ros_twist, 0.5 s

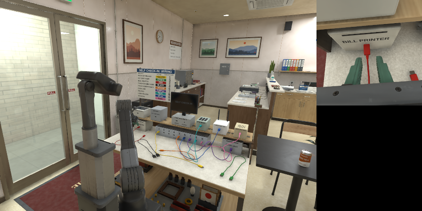R 675 450 86, 64 1 -76, 2 -100 0, 27. Base. Camera -555 -516 656, 83 50 -24, 51 -86 2

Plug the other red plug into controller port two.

twist: {linear: {x: -0.076, y: -0.158, z: -0.030}, angular: {x: 0.00, y: 0.00, z: 0.18}}
gripper: {position: 0.027}
cmd_vel: {linear: {x: 0.000, y: 0.000}, angular: {z: 0.000}}
